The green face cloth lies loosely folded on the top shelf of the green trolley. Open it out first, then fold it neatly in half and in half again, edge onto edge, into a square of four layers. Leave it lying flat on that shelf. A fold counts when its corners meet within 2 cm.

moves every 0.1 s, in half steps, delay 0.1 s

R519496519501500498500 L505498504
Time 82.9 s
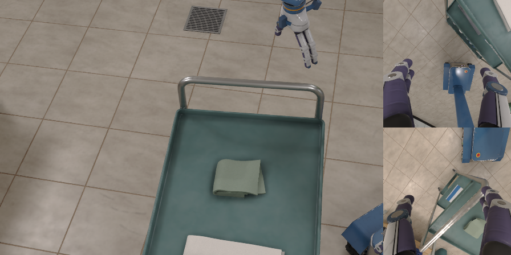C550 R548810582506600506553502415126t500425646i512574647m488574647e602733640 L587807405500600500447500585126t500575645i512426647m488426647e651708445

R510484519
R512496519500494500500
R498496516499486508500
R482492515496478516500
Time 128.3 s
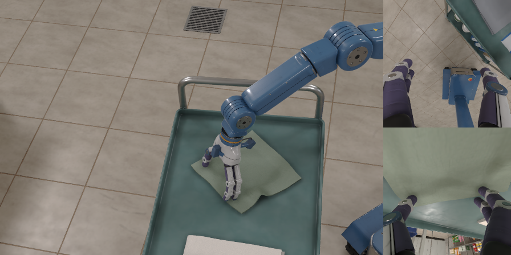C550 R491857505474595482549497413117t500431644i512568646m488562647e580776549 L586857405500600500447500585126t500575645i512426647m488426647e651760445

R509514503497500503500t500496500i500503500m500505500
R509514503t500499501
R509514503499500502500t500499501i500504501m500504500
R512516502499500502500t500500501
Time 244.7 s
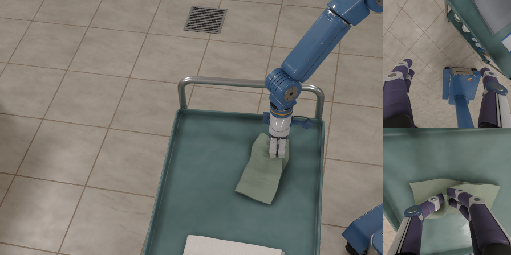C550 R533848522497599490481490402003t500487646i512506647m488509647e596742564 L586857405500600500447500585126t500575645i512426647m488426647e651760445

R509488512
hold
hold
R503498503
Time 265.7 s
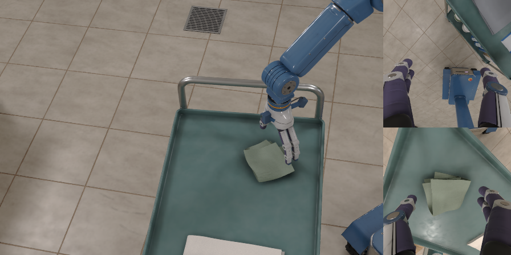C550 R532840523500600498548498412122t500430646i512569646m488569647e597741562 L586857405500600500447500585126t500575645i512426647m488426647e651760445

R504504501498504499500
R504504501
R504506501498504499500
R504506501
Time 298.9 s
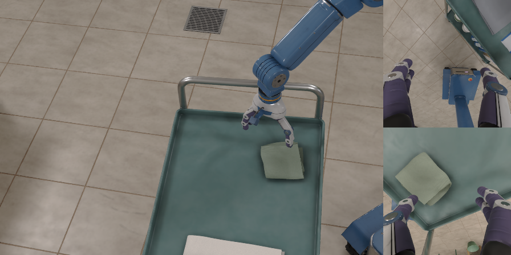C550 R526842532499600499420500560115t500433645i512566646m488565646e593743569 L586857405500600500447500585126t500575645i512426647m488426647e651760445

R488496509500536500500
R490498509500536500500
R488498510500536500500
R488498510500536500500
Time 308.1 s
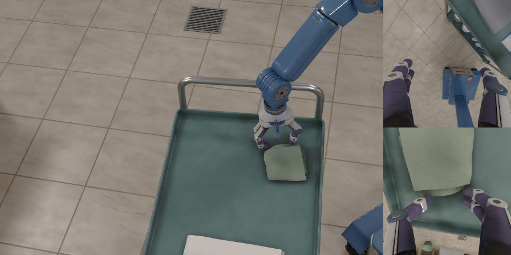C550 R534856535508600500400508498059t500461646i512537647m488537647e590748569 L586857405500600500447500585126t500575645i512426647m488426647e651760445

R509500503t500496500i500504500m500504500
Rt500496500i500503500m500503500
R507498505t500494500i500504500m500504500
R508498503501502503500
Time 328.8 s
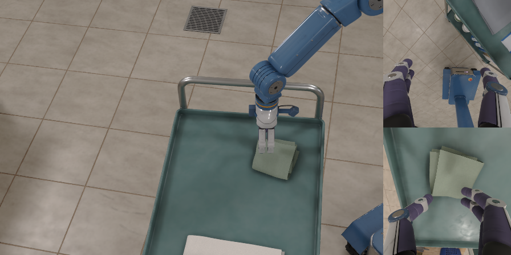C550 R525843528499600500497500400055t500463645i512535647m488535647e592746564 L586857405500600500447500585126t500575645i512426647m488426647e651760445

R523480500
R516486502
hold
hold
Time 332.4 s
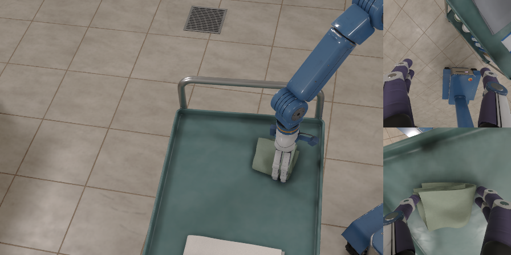C550 R538856520501600505466505406109t500437646i512564647m488563647e596746552 L586857405500600500447500585126t500575645i512426647m488426647e651760445

R502498501t500506501i500495501m500495501
R501498498503498499500t500511501i500492501m500491501
R501496498t500510501
R501496498503500499500t500508500i500494500m500494500
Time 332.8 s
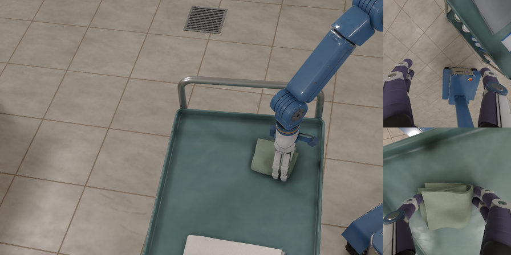C550 R538856519501600506467506406094t500445647i512557648m488555648e596746551 L586857405500600500447500585126t500575645i512426647m488426647e651760445

R501496498503500499500t500506500i500495500m500495500
R503498499t500506500i500495500m500495500
R503498499502500501500t500506500i500494500m500494500
Rt500505499i500495499
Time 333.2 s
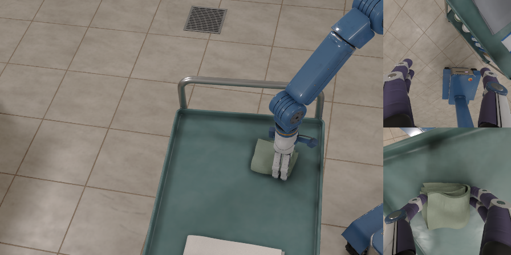C550 R538856518502600507467508406081t500452647i512551648m488550648e596747550 L586857405500600500447500585126t500575645i512426647m488426647e651760445

Rt500502499m500497499
Rm500498499
Rm500498499
Ri500499500
Rm500498500
R502500501497500501500t500498500i500502500m500501500
R500500500496500501500t500495500i500504500m500504500
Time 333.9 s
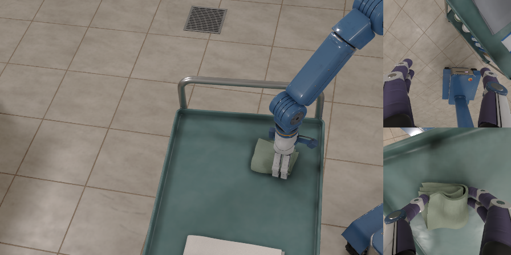C550 R537855518502600508467508406075t500454646i512546647m488546647e596747549 L586857405500600500447500585126t500575645i512426647m488426647e651760445

R500500500t500488500i500511500m500511500
R503500499t500493500i500505500m500506500
R503498499t500489499i500508499m500508500
R502498501499502502500i500504499m500504500
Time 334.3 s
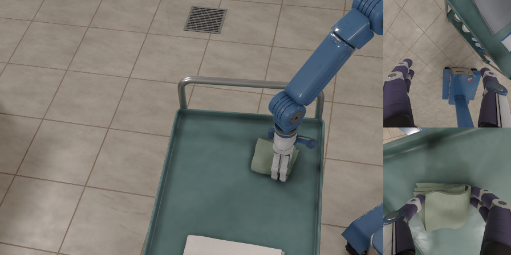C550 R537856517502600506467506406092t500445646i512554647m488554647e596748550 L586857405500600500447500585126t500575645i512426647m488426647e651760445

R502498501t500491499i500505500m500505500
R502498501497500501500t500494499i500503500
R502496501t500495499i500503500m500503500
R502496501497500501500t500496499i500503500m500503500
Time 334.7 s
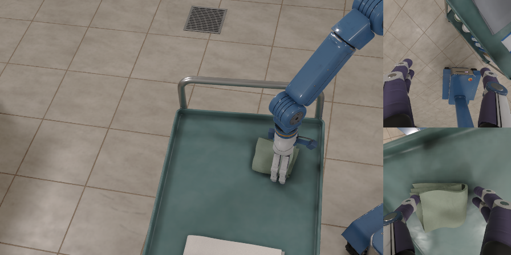C550 R537856517501600505466505406106t500436645i512559647m488559647e596748550 L586857405500600500447500585126t500575645i512426647m488426647e651760445

R502496501495500502500i500502500
R504494501495500502500t500501501i500502500m500503500
R503494503492502504500t500503502
R503492503490502503500t500502501i500502500
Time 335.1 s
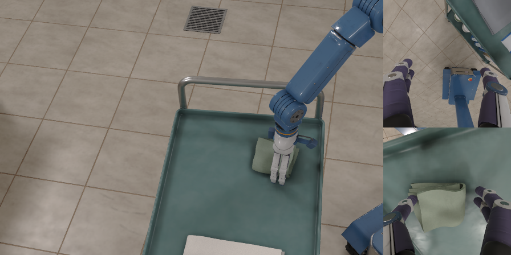C550 R537855516500600503466502406112t500433644i512562647m488562647e596747551 L586857405500600500447500585126t500575645i512426647m488426647e651760445

R502488501
R503484503t500499500i500502500m500502500
R504482506i500502500
R507480509m500502500
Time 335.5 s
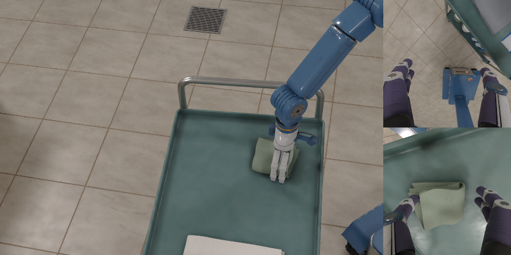C550 R537853516499600498466498406112t500434645i512564647m488564647e597745553 L586857405500600500447500585126t500575645i512426647m488426647e651760445

R507474511
R506472513
R507472511503500499500
R505474508
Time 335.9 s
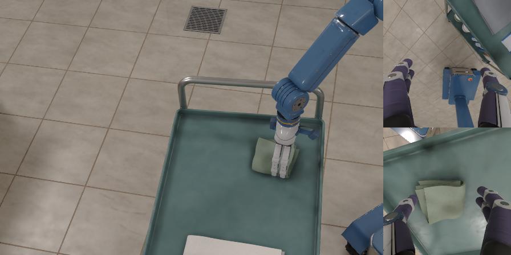C550 R537848518499600498466498406115t500433645i512565647m488566647e599742556 L586857405500600500447500585126t500575645i512426647m488426647e651760445

R505482504
R503492503
hold
hold
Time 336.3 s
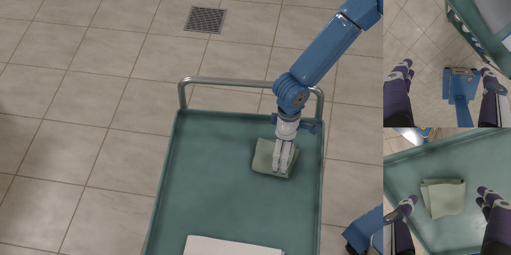C550 R538845519499600499466499406115t500433645i512565647m488566647e600740556 L586857405500600500447500585126t500575645i512426647m488426647e651760445

hold
Rt500507500i500495500m500495500
R503498503t500513500i500489500m500489500
R502500505i500489500m500489500
R504500506499500502500t500507500i500489500m500489500
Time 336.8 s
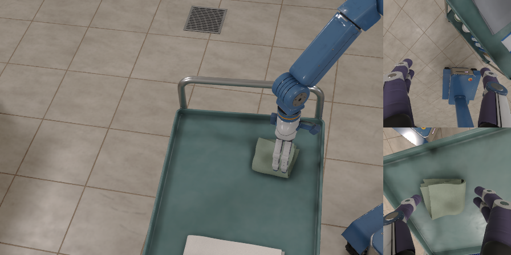C550 R538845519499600499466499406099t500443645i512558647m488558647e600740556 L586857405500600500447500585126t500575645i512426647m488426647e651760445

R505500508497500501500t500504500i500489500m500489500
R505500508t500504500i500489500m500489500
R503500510497502501500t500506500i500488500m500489500
R505500510497502503500t500508500i500488500m500489500
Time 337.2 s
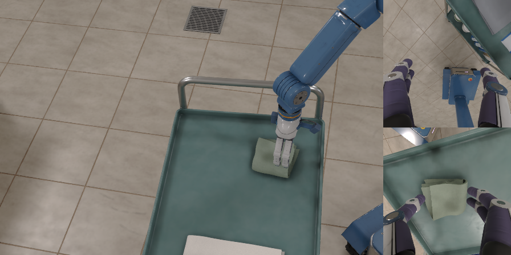C550 R538846520499600498466498406079t500449646i512545647m488545647e600740558 L586857405500600500447500585126t500575645i512426647m488426647e651760445

R507502511495500502500t500508500i500488500m500488500
R504502512t500508500i500488500m500488500
R503502514497500501500t500508500i500490500m500489500
R504500512497502503500t500511500i500494500m500494500
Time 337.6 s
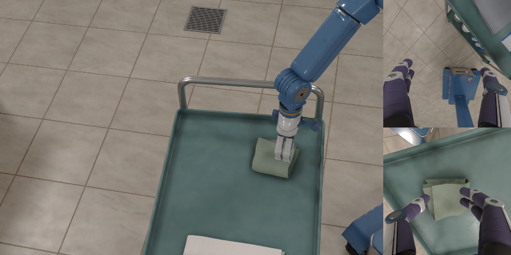C550 R539847522498600495466495406056t500458646i512531647m488531647e600739561 L586857405500600500447500585126t500575645i512426647m488426647e651760445

R506500513495502502500t500512500i500496500m500495500
R508502513t500505500i500499500m500498500
R505502515496500501500t500503499i500496499m500495499
R505502515495500502500t500505500i500499500m500499500
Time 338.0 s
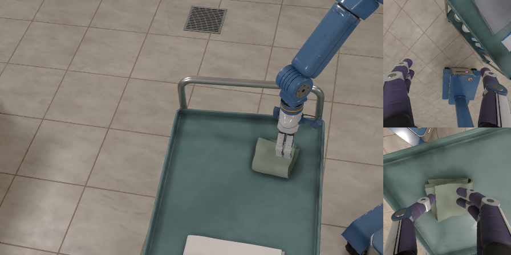C550 R539847524496600492465492407040t500469646i512526647m488526647e599738565 L586857405500600500447500585126t500575645i512426647m488426647e651760445

R503502514t500504499i500497499m500497499
R505502515497502501500t500508499i500495499m500495499
R506502513497502501500t500501500i500501500m500501500
R504502512497500503500t500500501
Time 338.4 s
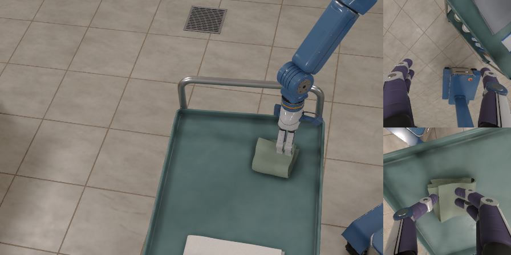C550 R540848526495599489465488407030t500475645i512522646m488522646e599738569 L586857405500600500447500585126t500575645i512426647m488426647e651760445

R506502513497500503500
R506500513497502501500
R504500512497502501500m500501500
R504502512
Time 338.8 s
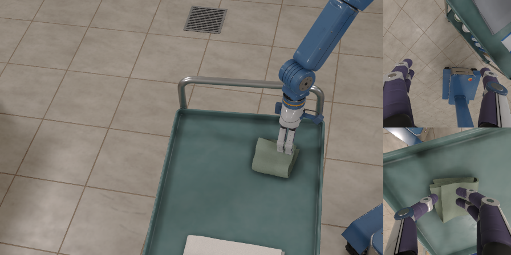C550 R540849528494599487465485408034t500474646i512525646m488524646e599738573 L586857405500600500447500585126t500575645i512426647m488426647e651760445

R505500510497500501500
R504498508
R504498508
R504500508
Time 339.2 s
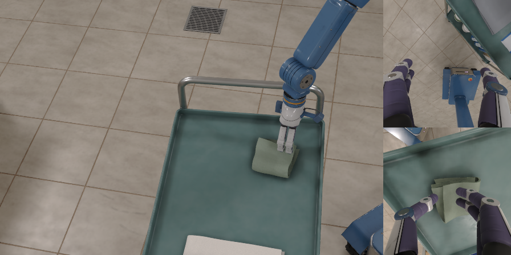C550 R540849529493599485465484408034t500474646i512525646m488525646e599738575 L586857405500600500447500585126t500575645i512426647m488426647e651760445

hold
hold
hold
R503508503495500502500t500499500i500501500m500501500
R503516503490500503500i500502500m500502500
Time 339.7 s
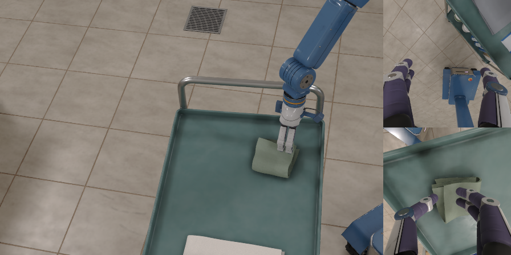C550 R541849529493599485465484408034t500474646i512525646m488525646e598738576 L586857405500600500447500585126t500575645i512426647m488426647e651760445

R502516505490502503500
R500514506t500499500
R502510505497500501500
R504504506t500501500
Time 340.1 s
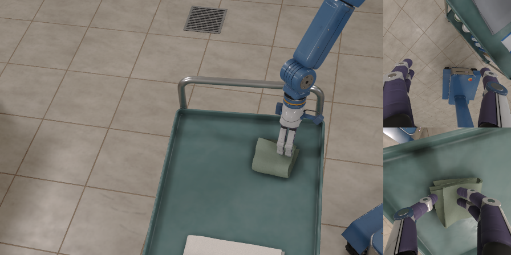C550 R540853529492597479465478409037t500473646i512527646m488527647e596740579 L586857405500600500447500585126t500575645i512426647m488426647e651760445

Rt500506498i500497499m500496499
R505498510499502502500t500510498i500494499m500493499
R504498512497502503500t500511497i500492498m500492498
R504498512495500502500t500509498i500492499m500493499
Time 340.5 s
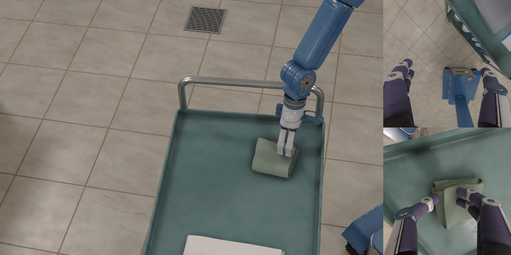C550 R541854529491597478465477409029t500478644i512524646m488524646e596740580 L586857405500600500447500585126t500575645i512426647m488426647e651760445

R506498513496500501500t500507498i500493499m500493499
R506498513496502501500t500505499i500495499m500494499
R506498513495502502500t500504499i500495499m500495499
R506498513495500502500t500503500i500496500m500496500
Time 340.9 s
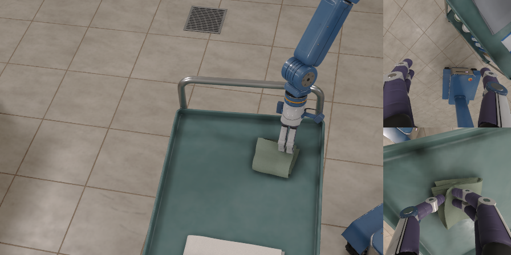C550 R541854530490596475465473410012t500487642i512516644m488516645e596741584 L586857405500600500447500585126t500575645i512426647m488426647e651760445

R506496513497500503500
R506494513497502501500t500501501
R507490511t500499501i500499500m500499500
R505488510i500500501m500501501
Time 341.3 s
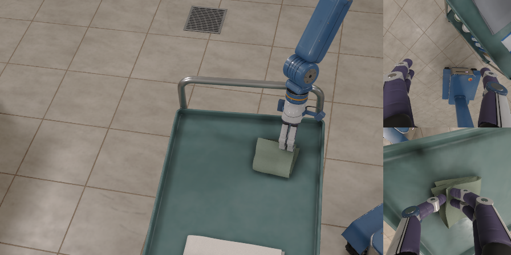C550 R541854531488595471465469412007t500489642i512513645m488513645e596741589 L586857405500600500447500585126t500575645i512426647m488426647e651760445

R505484508t500498501i500501501
R504480508t500498502
R505480508i500501501
R505482508t500493502i500504501m500504501
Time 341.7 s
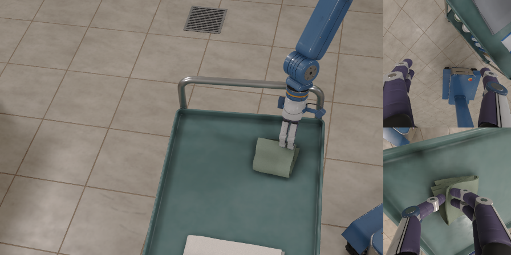C550 R541851531488595471465469412009t500488644i512514646m488514646e597740590 L586857405500600500447500585126t500575645i512426647m488426647e651760445

Rt500494501i500504501
R504494508
Rm500502500
hold
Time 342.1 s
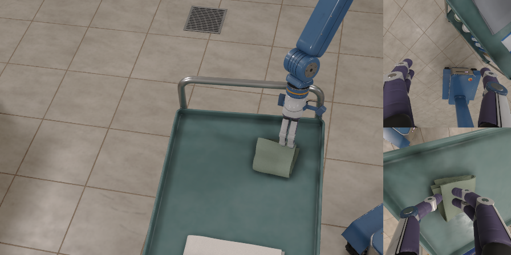C550 R541848531488595471465469412019t500481646i512517647m488517647e598739591 L586857405500600500447500585126t500575645i512426647m488426647e651760445

R505500508502498501500t500495500i500506500m500506500
R504500508504492499500t500490500i500510500m500510500
R501502504507486498500
R499504502509482499500
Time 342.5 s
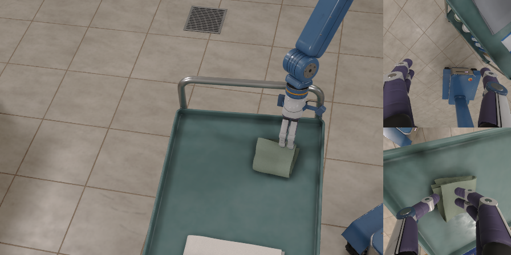C550 R541849531490596473469471410033t500475646i512524647m488524647e598739590 L586857405500600500447500585126t500575645i512426647m488426647e651760445

R499504502509482499500
R501504504509482499500
R501502504509482499500
R501504504509480499500
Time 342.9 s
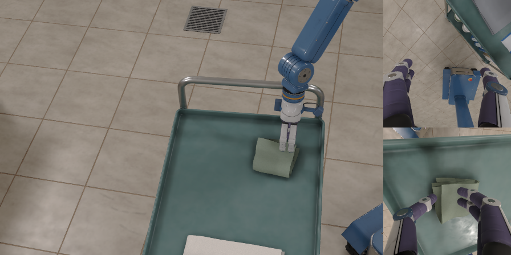C550 R540850530494597478481477404039t500471646i512527647m488528647e597739584 L586857405500600500447500585126t500575645i512426647m488426647e651760445

R499504502507482498500
R501510504501490498500
R502514507496498501500
R504512508
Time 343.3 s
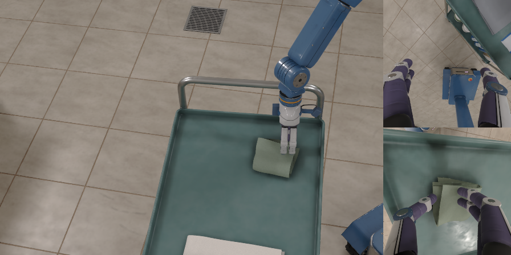C550 R540852530498598480491480402039t500471646i512527647m488528647e595741580 L586858405500600500447500585126t500575645i512426647m488426647e651760445

R504508508t500501500i500499500
R504504508500500500500t500505499i500496499m500497499
R504500508498500499500t500509498i500494499m500494499
R505498510496500501500t500511497i500491498m500491498
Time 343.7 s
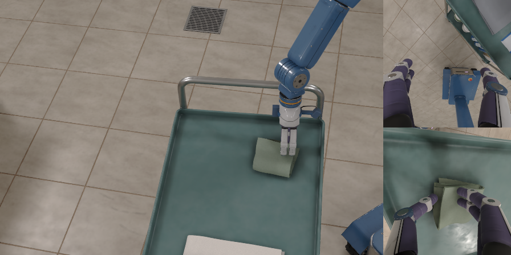C550 R540854530497598478492478403035t500474645i512526646m488527646e594742581 L586857405500600500447500585126t500575645i512426647m488426647e651760445

R504498512t500510497i500492498m500492498
R504498512497502501500t500508498i500493499m500493499
R504498512496502501500i500495499m500494499
R504498512496500501500t500504500i500496500
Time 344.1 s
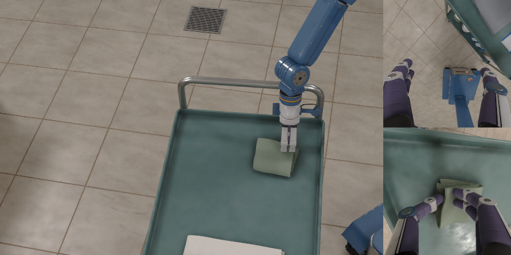C550 R540854531497597475491475404016t500485642i512517645m488518645e594742584 L586857405500600500447500585126t500575645i512426647m488426647e651760445

R504498512496500501500t500501500m500498500
R503496510t500499501i500499501m500500501
R504494508
R504492506t500498502i500501501
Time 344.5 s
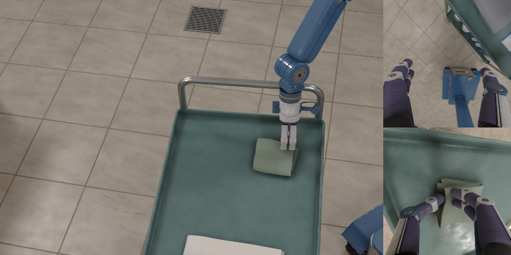C550 R540854532497596472492472404013t500486643i512515645m488516645e594743588 L586857405500600500447500585126t500575645i512426647m488426647e651760445

R504488506m500501501
R504484508t500498501
R504480508
R504478508t500494501i500505501m500504501
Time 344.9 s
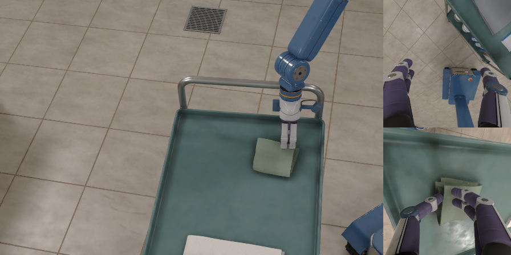C550 R540852532497596473492472404016t500484645i512516646m488517646e595742589 L586857405500600500447500585126t500575645i512426647m488426647e651760445

R504480506
R504488506
Ri500502500
hold
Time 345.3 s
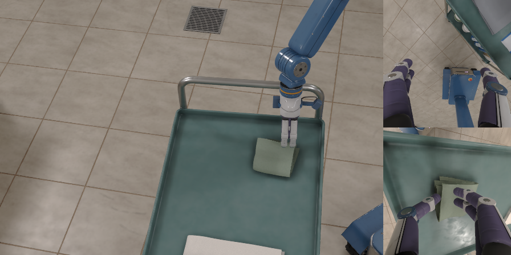C550 R540849532497596473492472404025t500478646i512521647m488521647e596741589 L586857405500600500447500585126t500575645i512426647m488426647e651760445

hold
R504492508t500489500i500511500m500511500
R502486507502496501500t500477500i500523500m500523500
R502486505502492501500t500467500i500533500m500533500
R502490505504490501500t500464499i500537499m500537499
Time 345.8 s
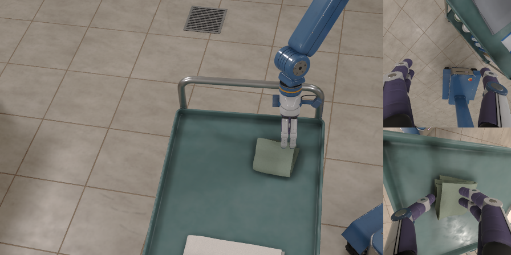C550 R540847532497596473494473404056t500462646i512536647m488536647e597740589 L586857405500600500447500585126t500575645i512426647m488426647e651760445

R502492505503488503500t500471500i500531499m500531499
R501492504505484504500i500520499m500520499
R501492504505482504500t500492499i500509499
R501494504506480502500t500495499
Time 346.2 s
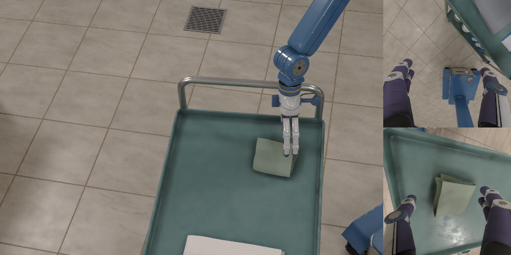C550 R540846532498597476505476403126t500429646i512572647m488572647e597739588 L586857405500600500447500585126t500575645i512426647m488426647e651760445

R500494506508478503500t500498499
R498494506509476505500t500499500
R499494504509472505500
R499494504507470505500
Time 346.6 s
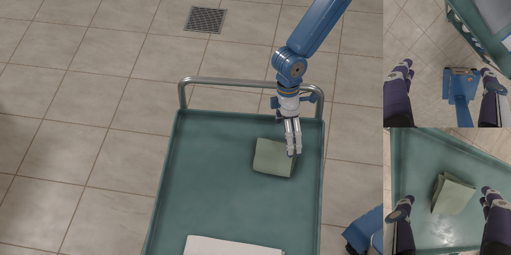C550 R539845532499598480522481404126t500426645i512573646m488574647e597739584 L586857405500600500447500585126t500575645i512426647m488426647e651760445

R499496504507470505500
R499496504508470507500
R499496504508470507500
R499496504511470506500
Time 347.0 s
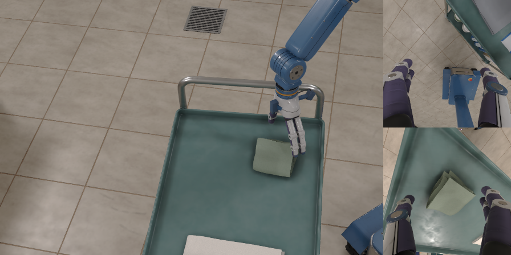C550 R538844532499599486545488411126t500426646i512573646m488574647e598738580 L586857405500600500447500585126t500575645i512426647m488426647e651760445

R497498503511468506500
R497498503509468505500
R499498504509470505500
R499498504509470505500
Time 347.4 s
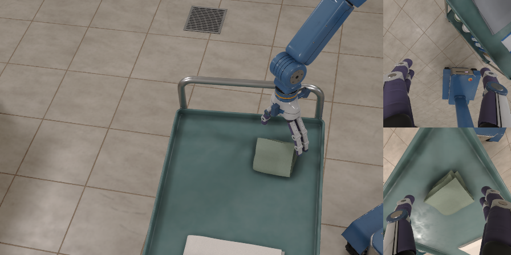C550 R537844532498600492565496424126t500426646i512573646m488574647e598738575 L586857405500600500447500585126t500575645i512426647m488426647e651760445

R499500504509470505500
R499500504509472505500
R499500502506474506500
R499500502506474506500
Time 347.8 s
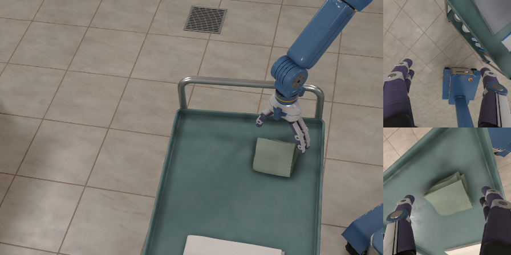C550 R536845532495600498580503440126t500426646i512573646m488574647e598738571 L586857405500600500447500585126t500575645i512426647m488426647e651760445

R499500504507476505500
R501502504508478503500
R501502504505480504500
R501502503505482504500
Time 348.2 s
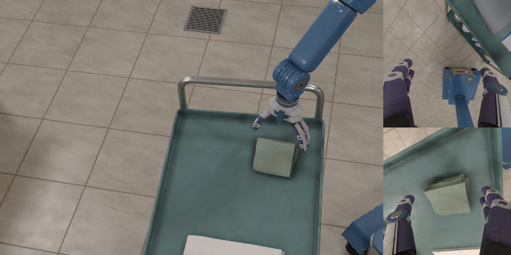C550 R535845532492600501589508456126t500426646i512573646m488574647e599738569 L586857405500600500447500585126t500575645i512426647m488426647e651760445

R501504503505486504500
R501506503503490503500
R501508504502492501500
R501508504
